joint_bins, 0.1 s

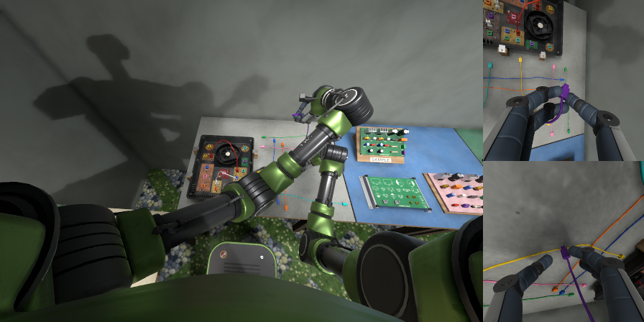R joints 15 6 103 -2 -78 -134, 557 -286 44, 14 42 -90, -61 75 26, 32, tips 0 -25 146, 12 16 147, -12 31 147. L joints -52 49 77 -55 -86 -154, 610 -190 337, 37 32 -87, 93 -7 37, 0, tips 0 10 146, 12 -10 144, -12 2 138. Torso joints 611. Base. Camera 103 1 802, 52 4 -85, 6 -100 0

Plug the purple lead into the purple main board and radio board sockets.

125 129 126 127 130 131 64 128 128 128 128 128 128 128 128 128 128 128 128 128 128 128 0 128 128 128 128 128 128 128 128 128 128 128 128 128
